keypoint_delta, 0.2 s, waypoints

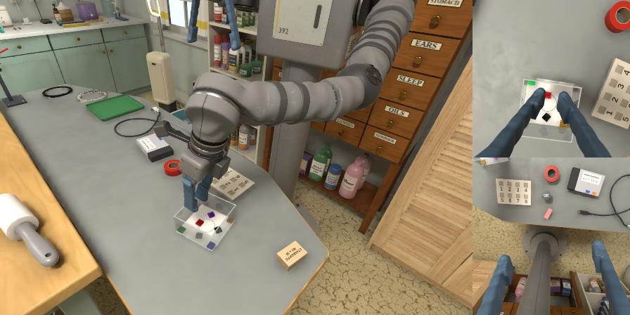R -56 163 735, 0 100 0, -87 0 49, 124. L -75 416 403, -20 97 13, 50 -2 87, 20. Camera 495, 2 60 80, 100 -3 0

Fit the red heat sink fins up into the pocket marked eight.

R500500500 L500501498495500498495499498
